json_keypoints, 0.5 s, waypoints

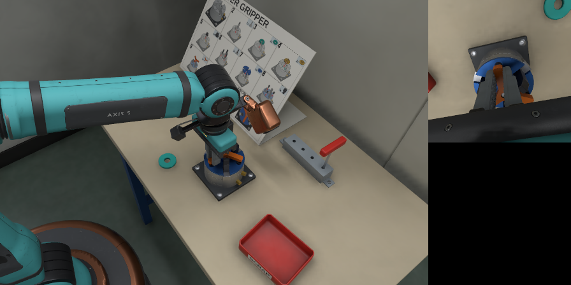R 556 -32 104, -1 0 -100, -17 98 0, 12. Camera 324 -507 840, 27 55 -79, 90 -44 0
{"arm": {"points": [557.0, -31.8, 223.8, 559.2, -47.5, 103.8, 553.6, -16.2, 103.8]}}

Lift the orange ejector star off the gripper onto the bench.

{"arm": {"points": [560.2, -37.2, 274.0, 561.9, -46.9, 154.0, 558.4, -27.3, 154.0]}}
